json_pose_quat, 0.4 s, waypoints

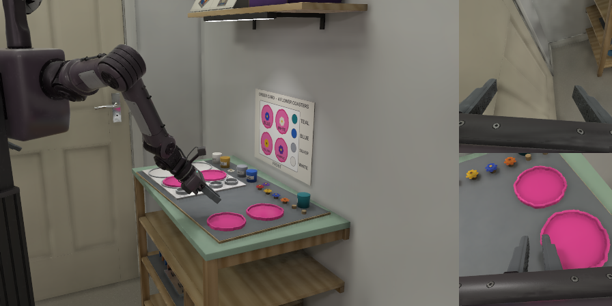R 306 -568 868, 49 -53 -69, -73 -68 0, 18. L 304 496 918, 78 -23 -58, -53 -73 -42, 110. Base. Camera -789 -1325 1389, 81 52 -27, 54 -84 0
{"right": {"position": [0.306, -0.568, 0.868], "rotation": [0.155, 0.843, -0.370, 0.359], "gripper": 0.018}, "left": {"position": [0.304, 0.496, 0.918], "rotation": [0.060, -0.813, 0.359, -0.455], "gripper": 0.110}, "base": [0.000, 0.000, 0.000]}

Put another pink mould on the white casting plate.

{"right": {"position": [0.301, -0.578, 0.863], "rotation": [0.160, 0.839, -0.379, 0.356]}}
